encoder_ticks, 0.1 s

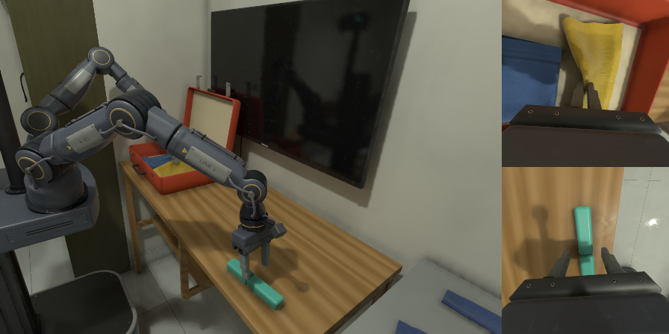R joints 46 47 -4 57 -18 55 42, 433 -673 67, 1 -14 -99, -99 -13 0, 61. L joints -5 47 3 95 -19 30 24, 539 93 74, 18 -24 -95, 4 -97 25, 7. Torso joints 494. Base. Camera 64 -1089 581, 57 72 -39, 80 -60 6
2575,2586,2004,2693,1844,2675,2522,61,1995,2586,2083,3128,1827,2384,2326,7,494,0,0,2048

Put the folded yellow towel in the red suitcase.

2575,2586,2004,2693,1844,2675,2522,61,2058,2595,2125,3133,1847,2359,2279,5,494,0,0,2048
